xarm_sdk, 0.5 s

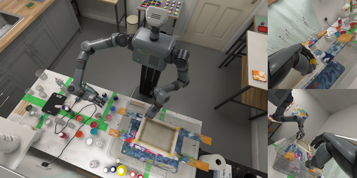R 539 -202 366, 0 63 -77, 1 77 63, 55, tips 17 11 124, 27 82 125, 6 83 125, -16 82 121. L 453 155 283, 4 -12 -99, -98 17 -6, 0, tips 16 -38 122, 25 -62 125, 6 -46 122, -14 -43 57. Base. Camera 804 178 1365, -42 -18 -89, -41 91 1
right.set_servo_cartesian([539.2, -202.2, 365.8, 140.8, -0.2, 179.4])
right.set_gripper_position(485)
right.move_thumb(16.6, 11.1, 123.7)
right.move_index(26.7, 82.0, 125.1)
right.move_middle(5.6, 82.6, 124.9)
right.move_ring(-15.7, 82.0, 121.1)
left.set_servo_cartesian([453.3, 155.1, 283.1, -176.6, -6.5, -100.3])
left.set_gripper_position(0)
left.move_thumb(15.9, -37.7, 121.9)
left.move_index(24.8, -61.5, 124.8)
left.move_middle(5.6, -45.5, 122.0)
left.move_ring(-13.5, -42.8, 56.8)
base.move(0.0, 0.0, 0.0)

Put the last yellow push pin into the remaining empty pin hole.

right.set_servo_cartesian([539.2, -202.6, 365.7, 140.7, -0.2, 179.5])
right.move_thumb(16.5, 10.6, 123.6)
right.move_index(26.4, 81.9, 125.0)
right.move_middle(5.6, 82.8, 124.8)
left.set_servo_cartesian([458.2, 159.5, 275.5, -175.2, -6.6, -100.6])
left.move_thumb(22.3, -66.9, 107.1)
left.move_index(22.8, -37.5, 114.8)
left.move_middle(5.6, -40.0, 119.3)
